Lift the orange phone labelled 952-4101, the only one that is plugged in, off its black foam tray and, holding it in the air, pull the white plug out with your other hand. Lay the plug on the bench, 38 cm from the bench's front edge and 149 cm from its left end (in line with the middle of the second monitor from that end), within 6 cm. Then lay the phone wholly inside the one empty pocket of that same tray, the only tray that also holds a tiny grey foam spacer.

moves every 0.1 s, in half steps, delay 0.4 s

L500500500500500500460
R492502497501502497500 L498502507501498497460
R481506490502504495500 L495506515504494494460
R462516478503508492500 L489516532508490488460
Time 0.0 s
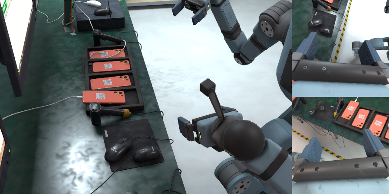C538 R535645564432540439433499574094e619711603 L528635402474546585595494532094e619663325

R440524465505512490500 L483524551512486481462
R422530457506516487500 L478530566515482477500
R413532452507516485500 L476534573515480477500
R411534450507516485500 L476536573515480477500
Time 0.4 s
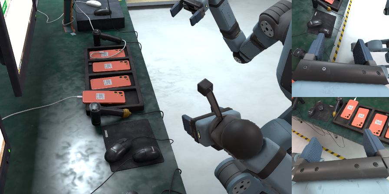C538 R532646562432543441434500575094e618710604 L527636404473545585593490535055e618664325

R411536450505516485500 L477534575515482477500
R411536450506516487500 L477536575515482477500
R411536450508516486500 L474536574515480477500
R410536448507516485500 L474536574515480477500
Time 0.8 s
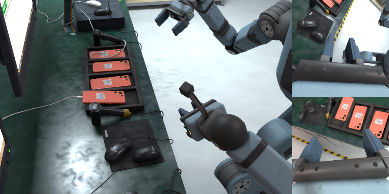C538 R515653552431553451443502582094e608702611 L523643419469541586584471545028e614667330

R412538448505516485500e404398517 L476536573515482477500
R424534458504514488500 L479530563512484481500
R444526470505510492500 L484522549510488486500
R456520474503508492500e447420501 L489518538508490488500
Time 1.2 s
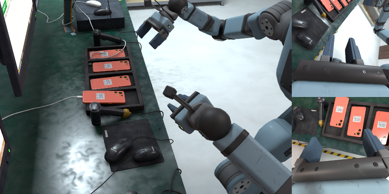C538 R495661541432563462454504589094e589687618 L517651436463537585570451552028e608671338

R455520478502508493500e451452489 L490516536507490489500
R449524479503510492500e448530458 L488520541508488486500
R442532471503512490500e440586426 L483524551510488486500
R436536462505512490500 L480526555511486483500
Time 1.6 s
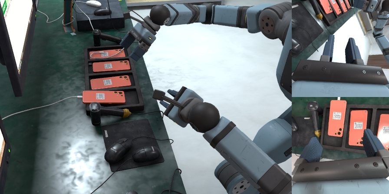C538 R480668532435570471463504593094e572667620 L513657449459535584557437553028e603673346

R429542459506512487500e433546419 L478530562512484481500
R424546456506514487500e434540411 L479532568514482480500
R422556459506516487500 L478536572515482477500
R428562463506516487500 L477536569515482477500
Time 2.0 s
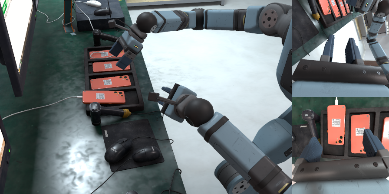C538 R468675527438575478471504596094e559670612 L509662459455534583545428553028e599674352

R443558473506514487500 L480530561515480477500
R461552481505510490500 L484522549513480478500
R477540490502506495500 L490514531511486483500
R489526498 L494510517508490488500
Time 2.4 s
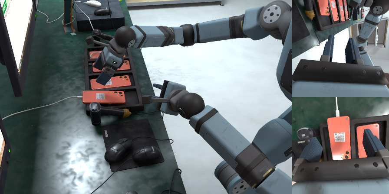C538 R451686517445582488481502598094e545680592 L505670474450533580525417550028e594677364

R494512502 L497506508
R498504501
hold
hold
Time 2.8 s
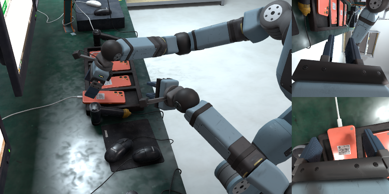C538 R443696513449586494488500599094e539684580 L501674484445533577506410543028e592682375

R500510500
R498522501
R497532499
R497534499
R500526500
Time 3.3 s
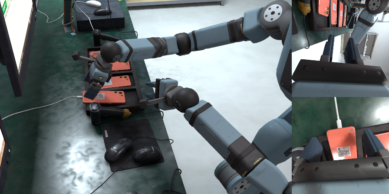C538 R443697513449586494488500599094e539685580 L501675484444533576504410543028e592683377

R500514500
hold
R500502500
hold
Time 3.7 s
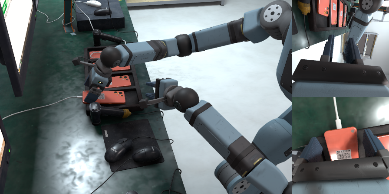C538 R443703513449586494488500599094e540686579 L501675484444533576504410543028e592683377

hold
R500500500500500500460
R500500500500500500460
R500500500500500500460
R500500500500500500460
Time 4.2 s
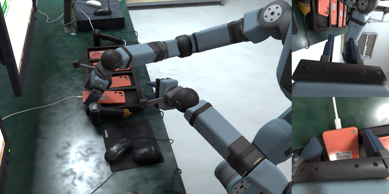C538 R443705513449586494488500599094e541687579 L501674484444533576504410543028e592683377

R500500500500500500490
R500500500500500500490
R500500500500500500490
hold
hold
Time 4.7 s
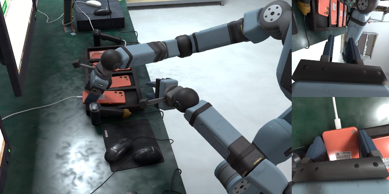C538 R443705513449586494488500599076e541687579 L501674484444533576504410543028e592683377

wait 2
R500488500 L499500503
R502470499498500501500 L497502503
R507444497493500498500 L496502506
R518424491486498497500 L495502508
R535420485480498497500 L492506512
R550428479475498497500 L490508514
R564446472473496495500 L488508519
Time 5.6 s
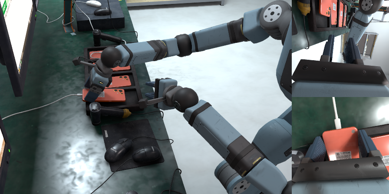C538 R443701513449586493488501599076e540686580 L501675485444533576504410543028e592683377

R572462469471496496500e526520518 L484508521499500498500
R566478471471498496500 L486508518
R555490475473498495500 L489508517
R539498483480496497500 L492506512
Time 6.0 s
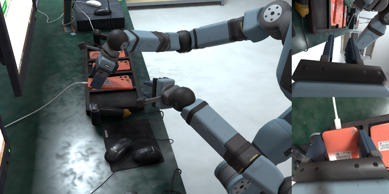C538 R452684509451584478487517598076e541683583 L499676488444533576505410543028e591683380

R522500490486498497500 L494502507
R509500496493500498500
L500500500
R502498499
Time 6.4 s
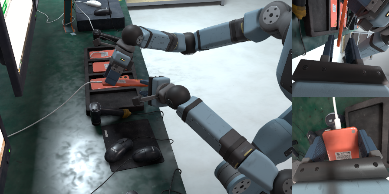C538 R465680503453579460485538591076e547688587 L496678492445534576504410543028e589682385

hold
R500500500499500498500 L499502503
L490506514
L481512529
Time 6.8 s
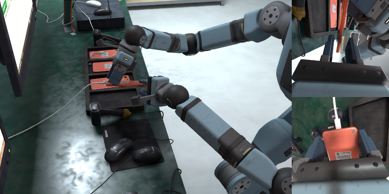C538 R467680502454577456485542590076e549690588 L495678492445534576504410543028e589681386

L472516538
L469518542
L476514533
L486510520
L495504508
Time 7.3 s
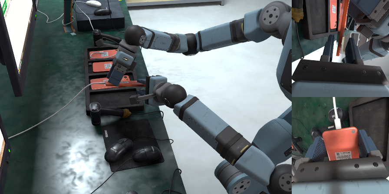C538 R467680502454577456485542590076e549690588 L493680496445534576504410543028e588681390

hold
hold
L499500498500500500472
hold
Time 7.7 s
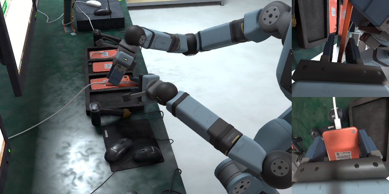C538 R467680502454577456485542589076e549690588 L488683503445534576504410543028e586679400

hold
hold
hold
hold
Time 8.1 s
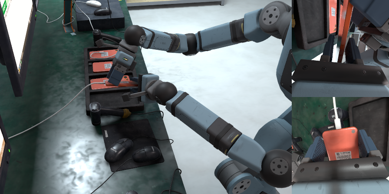C538 R467680502454577456485542590076e549690588 L487683503445534576504410543018e586679400

R500498500500500500510
hold
hold
hold
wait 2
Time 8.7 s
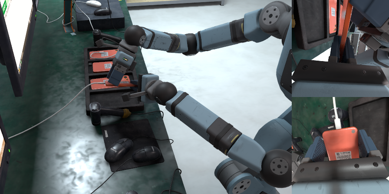C538 R467680502454577456485542590082e549690588 L487683503445534576504410543008e586679400

R486500497
R468500495
R457498495499500503500
R453496494
R463496497
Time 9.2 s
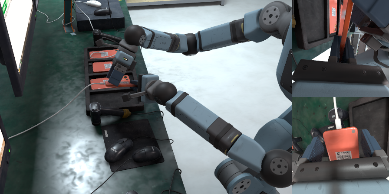C538 R467680502454577456485542590086e549690588 L487683503445534576504410543008e586679400

R478498498501502502500
R491500499
hold
hold
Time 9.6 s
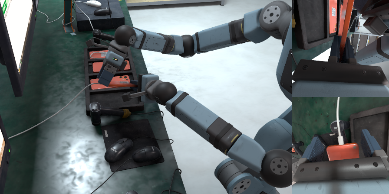C538 R457680501454577456485542589086e545689583 L487683503445534576504410543008e586679400

R500498500500500500460
R500498500500500500460
R500500500500500500460
R500500500500500500460
R500500500500500500460
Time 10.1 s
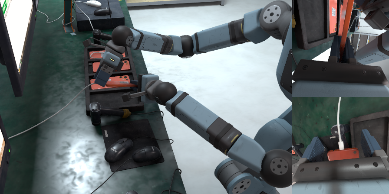C538 R455680501453577456485542590086e543689581 L487683503445534576504410543008e586679400

R500500500500500500460
R500500500500500500470
hold
hold
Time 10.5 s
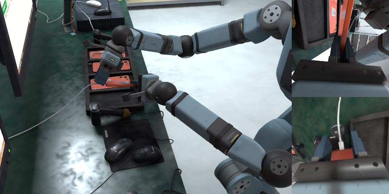C538 R455680501453577456485542590041e543689581 L487683503445534576504410543008e586679400

hold
R496498500
R490498497
R480498497
R470496499
R470496499
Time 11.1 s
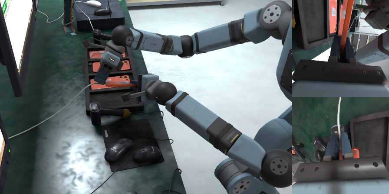C538 R455680501453577456485542590010e543689581 L487683503445534576504410543008e586679400

R479498495
R489500498
hold
hold
